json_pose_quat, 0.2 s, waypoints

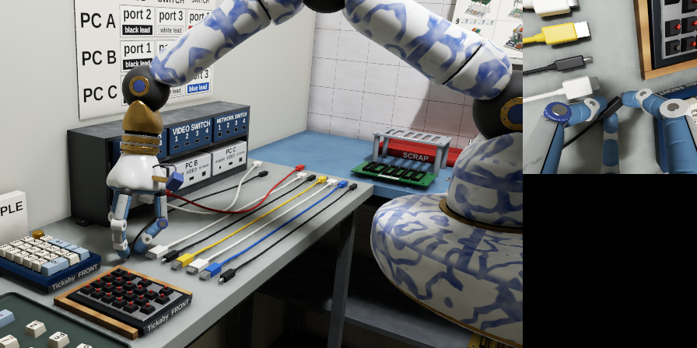R 534 317 16, -9 23 -97, 62 77 13, 18, tips 0 -12 146, 21 12 145, -12 8 146. Base. Camera -36 862 383, 50 -82 -29, -84 -54 6
{"arm": {"position": [0.534, 0.317, 0.016], "rotation": [0.080, -0.323, -0.938, -0.097], "gripper": 0.018, "thumb": [0.000, -0.012, 0.146], "index": [0.021, 0.012, 0.145], "middle": [-0.012, 0.008, 0.146]}, "base": [0.000, 0.000, 0.000]}

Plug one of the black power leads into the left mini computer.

{"arm": {"position": [0.534, 0.316, 0.017], "rotation": [0.137, -0.372, -0.900, -0.183], "gripper": 0.015, "thumb": [0.000, -0.010, 0.145], "middle": [-0.010, 0.006, 0.145]}}
